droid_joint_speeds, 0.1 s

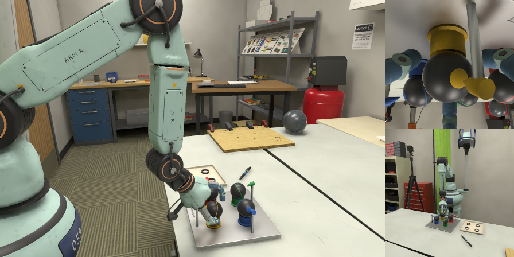R joints -5 48 133 -16 -44 -61, 453 92 65, 57 25 -78, 4 94 33, 67, tips 0 -42 146, 36 20 147, -36 21 146. Torso joints 307. Base. Camera 261 -543 522, 20 94 -29, 98 -22 -2

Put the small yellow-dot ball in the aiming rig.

[0.03, -0.29, 0.24, -0.04, 0.05, 0.02, 0.46, 0.000, 0.000, 0.000, 0.000, 0.000, 0.000, 0.000, 0.000, 0.000, 0.000, 0.000, 0.000, 0.00]
